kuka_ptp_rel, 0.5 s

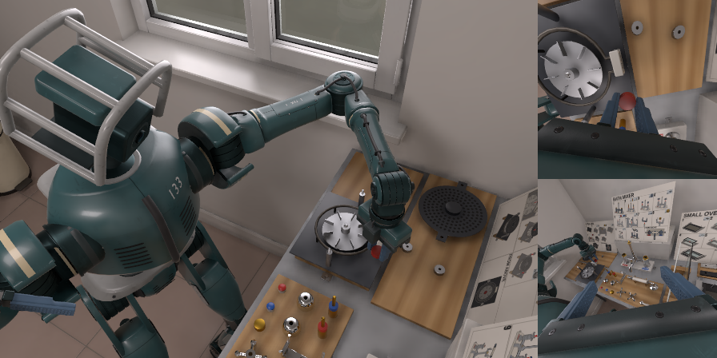R joints 97 89 -39 124 -50 73 8, 315 -244 458, 56 68 -47, 73 -67 -10, 110. L joints 105 73 -104 111 94 -89 -62, 407 351 128, 0 0 -100, 98 -17 0, 27. Torso joints 381. Base. Camera 672 -185 994, -51 45 -74, 70 71 -6

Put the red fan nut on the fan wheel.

L: PTP_REL {A1 0.11, A2 7.19, A3 1.21, A4 7.44, A5 -0.91, A6 -1.94, A7 20.97}
L: GRIP(0.1)
